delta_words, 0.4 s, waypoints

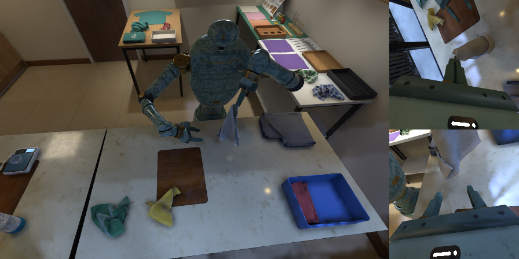R 21 802 582, 83 52 19, 23 0 -97, 60. L 207 586 611, -35 82 -46, 50 58 65, 3. Base. Camera 981, 0 79 61, 100 1 0

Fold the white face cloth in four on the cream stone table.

R right 2 up 3 away 1 ccw 2 L left 1 down 2 away 6 cw 11 close 2 B500500500
